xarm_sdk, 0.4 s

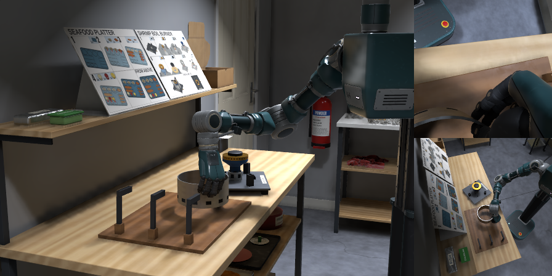R 480 -181 919, 14 -42 -90, -27 85 -45, 0, tips 16 38 123, 22 53 126, 4 54 125, -12 48 122, -28 49 109. Base. Camera 590 1384 1390, -6 -98 -19, -100 6 0
arm.set_servo_cartesian([479.9, -180.7, 918.6, -153.5, 0.4, -162.3])
arm.set_gripper_position(3)
arm.move_thumb(15.6, 38.2, 122.9)
arm.move_index(22.1, 53.4, 125.9)
arm.move_middle(3.6, 53.6, 124.7)
arm.move_ring(-12.5, 47.9, 121.9)
arm.move_little(-28.1, 49.2, 109.4)
base.move(0.0, 0.0, 0.0)

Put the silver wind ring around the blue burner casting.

arm.set_servo_cartesian([476.8, -191.9, 936.3, -152.4, 0.5, -163.8])
arm.set_gripper_position(0)
arm.move_thumb(17.2, 56.4, 115.4)
arm.move_index(20.0, 38.8, 119.7)
arm.move_middle(4.2, 47.2, 121.7)
arm.move_ring(-12.4, 47.6, 121.7)
arm.move_little(-27.8, 49.9, 109.4)
